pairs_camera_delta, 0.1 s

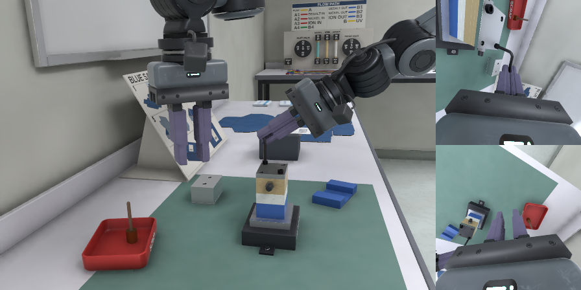R -36 11 524, 3 96 27, -93 13 -35, 21. L 90 -17 720, -82 53 23, -57 -80 -19, 4. Camera 340, -4 -96 -27

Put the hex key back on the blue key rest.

R: position x=+0 y=+0 z=-1 | L: position x=+13 y=-12 z=+2 rotation rx=+1.4 ry=-0.4 rz=-2.5 grip=-4
